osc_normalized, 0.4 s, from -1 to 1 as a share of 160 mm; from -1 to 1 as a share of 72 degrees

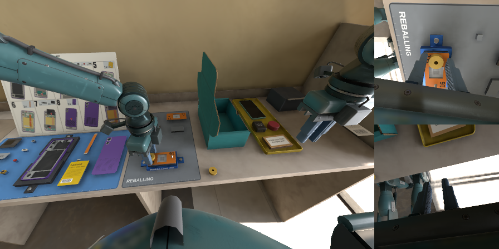R 316 -336 955, -1 -1 -100, 0 -100 1, 20. L 380 82 842, 0 0 -100, 98 -21 0, 33. Base. Head -6 42. Camera 112 -8 1211, 74 -7 -67, -10 -99 0

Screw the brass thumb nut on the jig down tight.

[0.000, 0.000, 0.000, 0.000, 0.000, 0.000, 0.64, -0.006, 0.001, -0.006, 0.000, 0.000, 0.000, 0.77, 0.000, 0.000, 0.000, 0.000, 0.000]
